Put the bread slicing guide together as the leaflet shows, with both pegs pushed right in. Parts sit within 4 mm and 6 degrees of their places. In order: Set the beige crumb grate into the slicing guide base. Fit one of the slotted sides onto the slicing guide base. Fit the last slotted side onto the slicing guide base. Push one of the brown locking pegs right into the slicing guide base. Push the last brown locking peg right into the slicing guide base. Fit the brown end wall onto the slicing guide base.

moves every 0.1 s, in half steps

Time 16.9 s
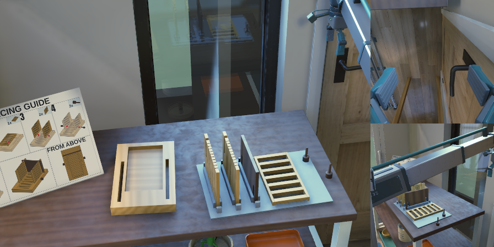C535 R620727680500600500488500599096e622676656

hold
B505500500
B518500500
B534500500
B546500501
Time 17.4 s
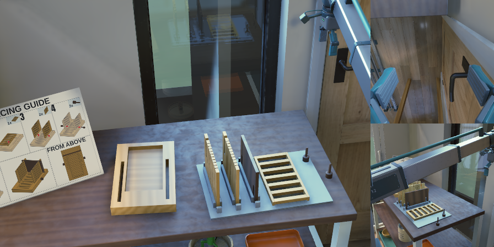C535 R610727679500600500488500599096e615676655

B552500501
B549500501
B539500500
B524500500
hold
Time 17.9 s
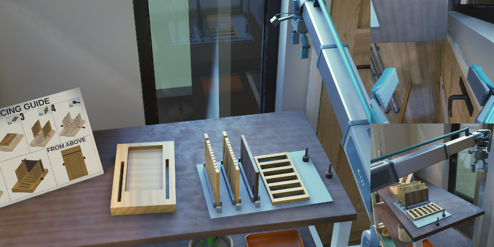C535 R588727677500600500488500599096e592676653

hold
hold
hold
hold
hold
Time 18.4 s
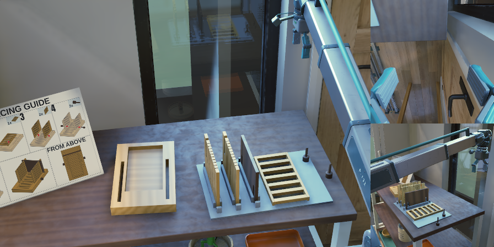C535 R590727677500600500488500599096e592676653

hold
R497506488500500500460
R492516473500500500460
R484532448500500500460
R477546424
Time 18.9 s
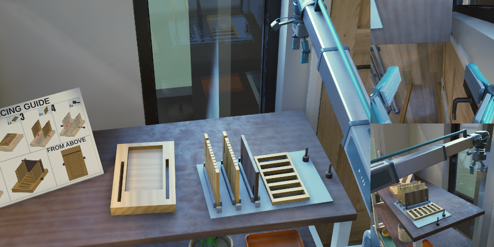C535 R588730671500600500488500599084e591678649

R470562399500498500460
R465572379500498500460
R463578369500498500460
R463578365500498500472
R463580365
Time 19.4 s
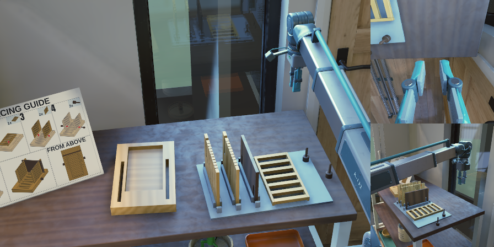C535 R581746646500600500487500599022e585692624

R461580366
R462578368500498500500
R462578368
R463580367
R461580366498498501500
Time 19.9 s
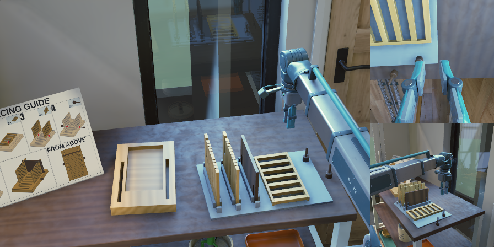C535 R573763617500600500486500599022e579708595

R463580367498498501500
R465578375
R471574392500498500500
R475566414
R484550443
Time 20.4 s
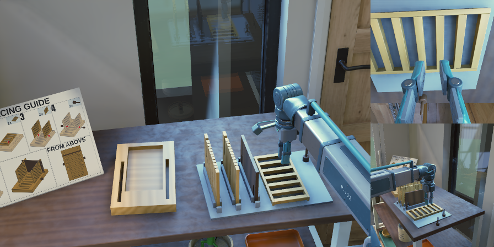C535 R566779593500600500484500599022e574722571

R491536467
R496520486
hold
hold
hold
R498502496
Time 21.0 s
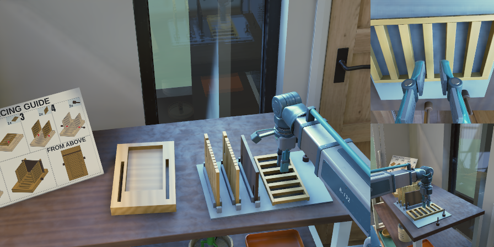C535 R565782591500600500484500599022e573726567

R495506494
R491518491
R491528491
R493540494
R496544497
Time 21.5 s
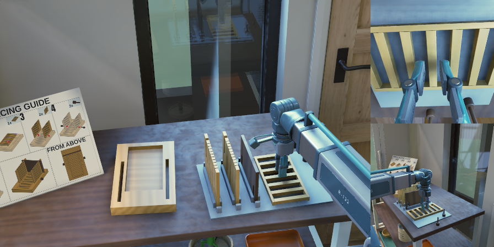C535 R564787589500600500484500599022e572729566

R500540500
R500528500
R500516500
hold
R500502500
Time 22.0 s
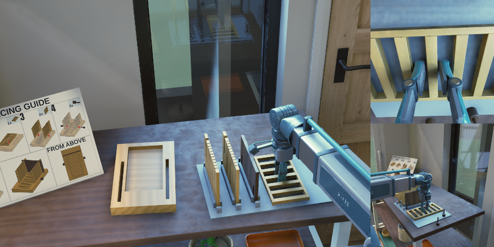C535 R564792589500600500484500599022e572734566

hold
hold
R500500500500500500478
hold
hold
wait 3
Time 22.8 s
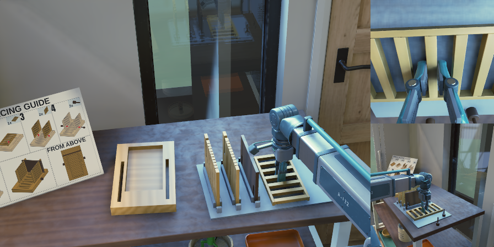C535 R564792589500600500484500599014e572734565

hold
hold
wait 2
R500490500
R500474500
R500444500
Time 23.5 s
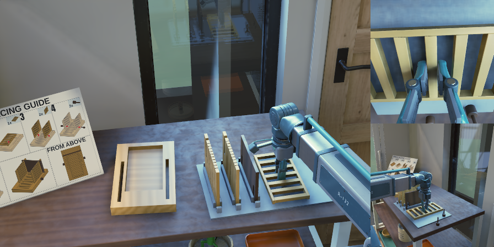C535 R564790589500600500484500599013e572733566

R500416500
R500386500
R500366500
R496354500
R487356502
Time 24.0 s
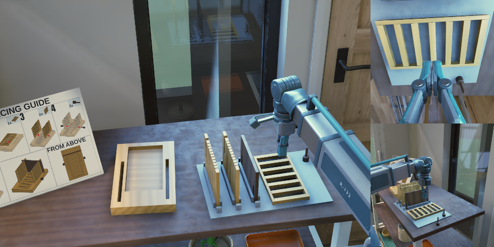C535 R563764589500600500484500599000e572713566

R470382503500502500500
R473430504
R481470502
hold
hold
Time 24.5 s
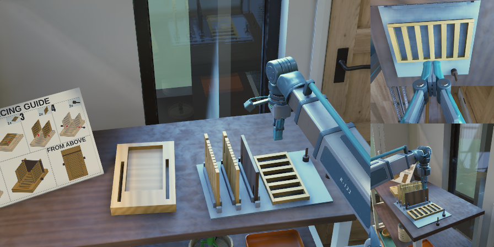C535 R559752590500600500485500599000e568701567

hold
R502510499500500500522
R504524500
R509548500
R512570501
R515592499500498500500
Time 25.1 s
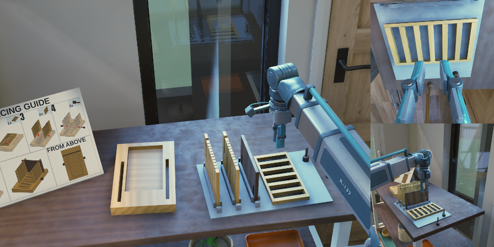C535 R561759590500600500485500599022e569706566

R516604501
R515602499
R513588500
R509564500
R504540500
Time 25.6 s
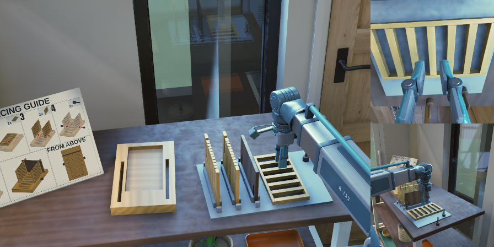C535 R563778590500600500484500599022e572723566

R502520499
R500508500
hold
hold
hold
R500510500
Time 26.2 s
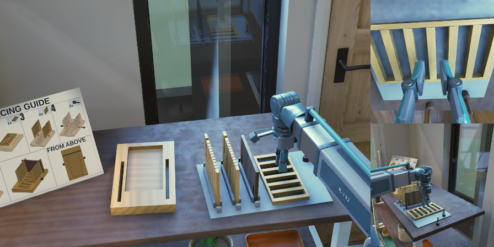C535 R564781590500600500484500599022e572725566

R500522500
R500542500
R500554500498498501500
R500552500
R500540500
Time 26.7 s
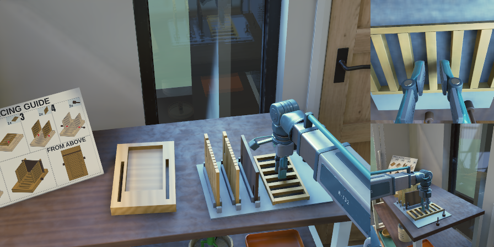C535 R564789590500600500484500599022e572732566

R500522500
hold
R500504500
hold
hold
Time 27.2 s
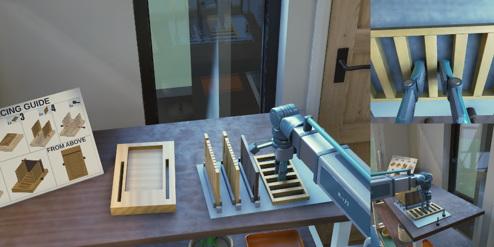C535 R564792590500600500484500599022e572734566

hold
R500500500500500500478
hold
hold
hold
hold
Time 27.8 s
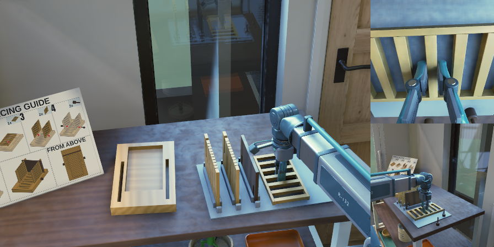C535 R564792590500600500484500599014e572734566

hold
hold
hold
R500488500
R500474500
R500444500
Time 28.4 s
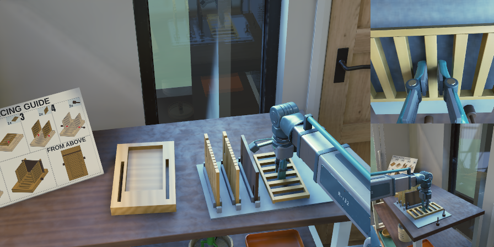C535 R564790590500600500484500599013e572733566

R500418500
R500386500
R500364500
R496354500
R487356502
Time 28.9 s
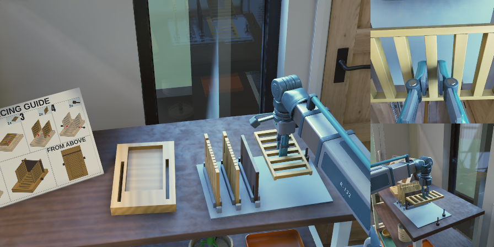C535 R563764590500600500484500599013e572713566

R464376504500502500500
R437402508
R404438512500502500500
R374466515500502500500
R356486517500504500500
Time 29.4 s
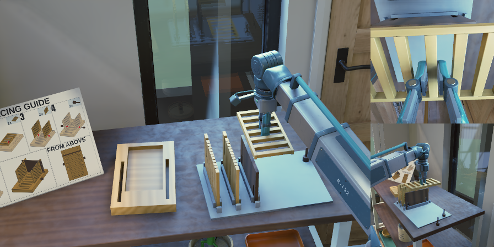C535 R546747592500600500485500599013e559697569

R345494518
R343498519500504500500
R343500519499504503500
R343500519499504503500
R341500520501504502500
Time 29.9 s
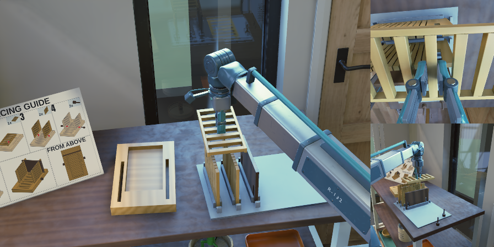C535 R513747596500600500488500599013e530696575

R340500518501504502500
R342506517
R351520517498504501500
R359538516
R370564515500504500500
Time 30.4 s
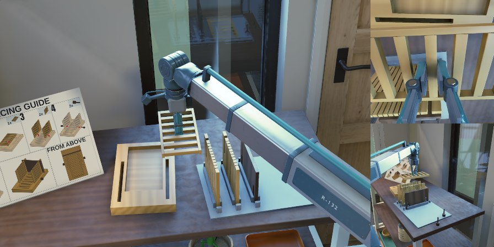C535 R480751599500600499491501600013e499698581

R381586514
R389600513501502502500
R398606513501502502500
R412600511501502502500
R431588508
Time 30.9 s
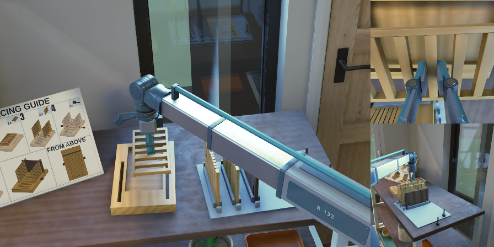C535 R458773602500600500493500600013e478715585

R455566504
R474544501
R489522501
hold
hold
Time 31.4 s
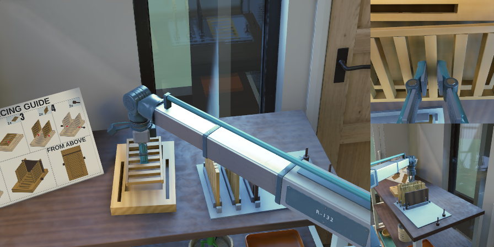C535 R453780602500600500493500600013e472724585

hold
R500500500500502500500
R499502498500504500500
R498506496500508500500
R498510496
R499512498
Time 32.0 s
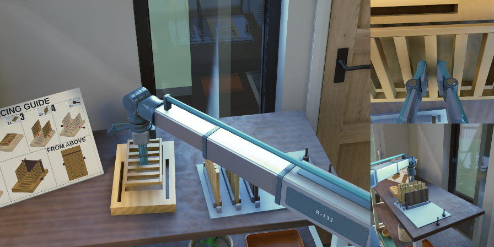C535 R453782602500600500496500600013e472725585

R500512500
R500512500
R500512500
R500512500
R500510500
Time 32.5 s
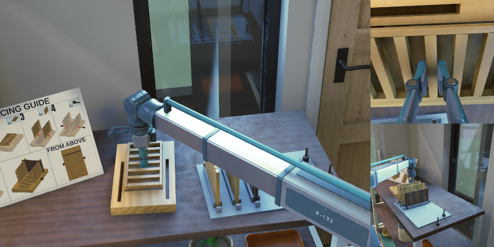C535 R453784602500600500497500600013e472727585

R500508500
R500508500
R500508500
R500510500
R500512500
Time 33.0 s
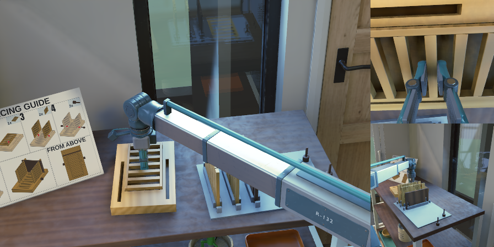C535 R453786602500600500497500600013e472729585

R500514500
R500512500
R500512500
R500512500
hold
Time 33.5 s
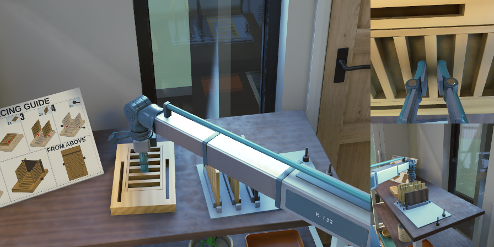C535 R453789602500600500497500600013e472732585

hold
hold
R500502500500500500510
R500502500500500500509
hold
hold
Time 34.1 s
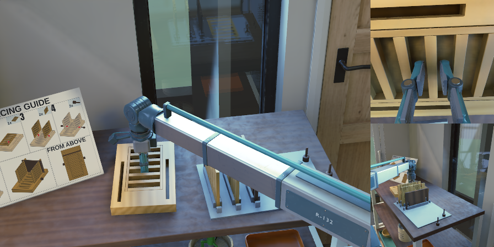C535 R453790602500600500497500600022e472732585

R500500500
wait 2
R500490500
R500480500
R502458499
R505440497500504500500
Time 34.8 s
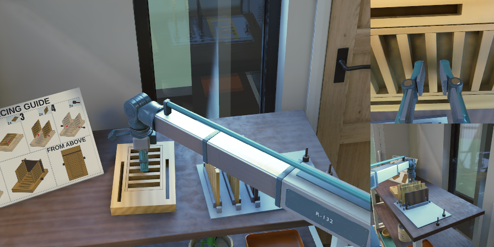C535 R453785602500600500497500600022e472730585

R521424492500516500500
R541414485500532500506
R571412473500552500500
R595414462500570500500
R615418452500586500500
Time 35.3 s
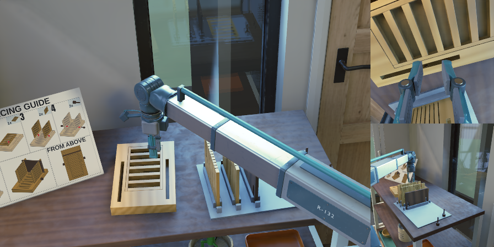C535 R466767597500600500529500596028e482714581

R625418450500594500500
R630420447500598500500
R631424449497600499500
R628436448497598499500
R623452451497594499500
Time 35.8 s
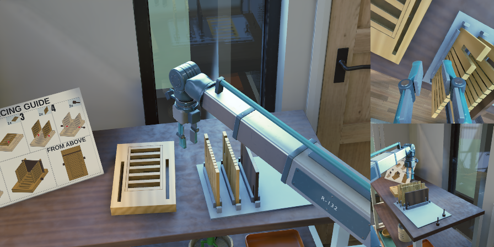C535 R493751586500600500585500553028e508700569

R606476458499582498500
R586498466500566500500
R556516478500544500500
R532522487500524500500
R514518496499512498500
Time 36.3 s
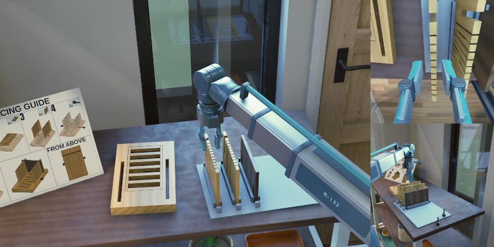C535 R508752581499600500599501517028e524700562

hold
hold
hold
R500506500
R500516500
R500534500
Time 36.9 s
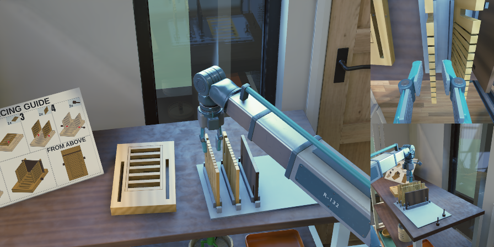C535 R508753581500600500599500515028e524701562

R500548500
R499558498
R499558498
R500548500
R500534500
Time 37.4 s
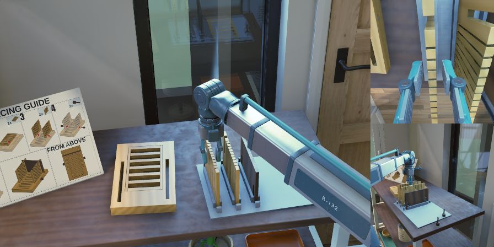C535 R508764580500600500599500515028e524711561

R500518500
hold
hold
hold
R500500500500500500472
hold
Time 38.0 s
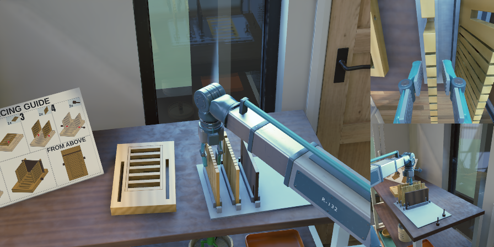C535 R508767580500600500599500515028e524713561

hold
hold
hold
hold
hold
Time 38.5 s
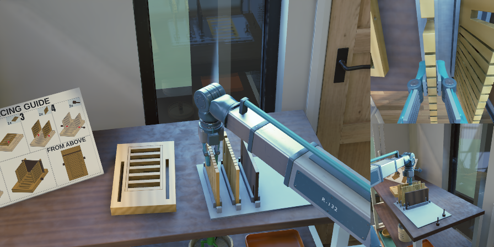C535 R508767580500600500599500515010e524713561

hold
R500490500
R500478500
R500452500500498500500
R496430500500494500500
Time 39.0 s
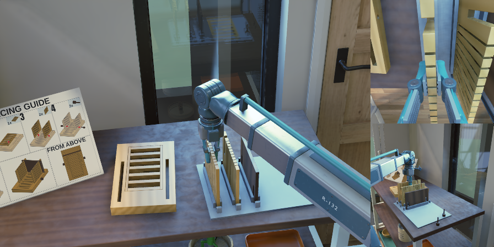C535 R508762580500600500599500516009e524710561

R483418501500480500500
R468422502500464500500
R449444504500442500500
R435470507500424500500
R423488506500410500500
